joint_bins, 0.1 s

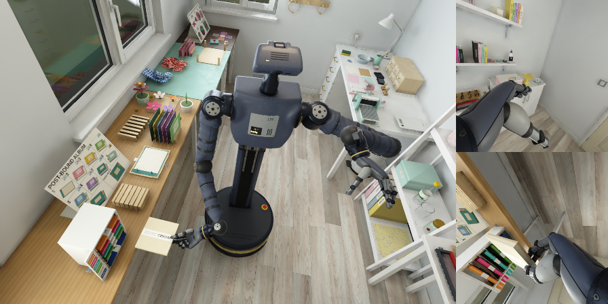R joints 15 8 -31 64 -53 -90 -79, 497 -350 107, 37 -89 26, 0 -28 -96, 10, tips 14 33 124, 23 59 125, 6 58 125, -10 43 56, -22 42 51. L joints 59 73 -29 141 37 -99 123, 495 330 595, 78 -23 -58, -41 -89 -20, 96, tips 15 12 123, 21 -106 124, 4 -106 125, -13 -107 122, -28 -104 102. Torso joints 815. Base. Camera 982 -139 1263, -68 0 -74, -9 99 8

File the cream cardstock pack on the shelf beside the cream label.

128 128 128 129 128 128 128 0 128 128 128 128 128 128 128 128 128 128 128 128 128 128 128 128 128 128 128 128 128 128 255 128 128 128 128 128 128 128 128 128 128 128 128 128 128 128 128 144 128 128
